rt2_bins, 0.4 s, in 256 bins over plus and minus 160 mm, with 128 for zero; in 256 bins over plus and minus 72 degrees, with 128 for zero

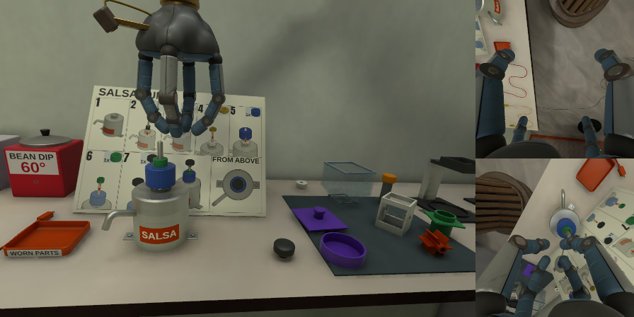R 522 95 995, -1 -1 -100, 85 -52 0, 35, tips 0 -27 179, 27 0 179, 0 27 179, -27 0 179. L 338 480 1086, 8 -3 -100, -91 -40 -6, 195, tips 0 110 179, 110 0 179, 0 -110 179, -110 0 179. Base. Camera 103 217 1062, 83 -48 -28, -48 -87 7

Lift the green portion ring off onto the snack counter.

0 146 151 111 128 128 120 208 128 128 128 128 128 128 128 128 128 128 128 128 128 128 128 128 128 128 0 128 128 128 128 128 128 128 128 128 128 128 128 128 128 128
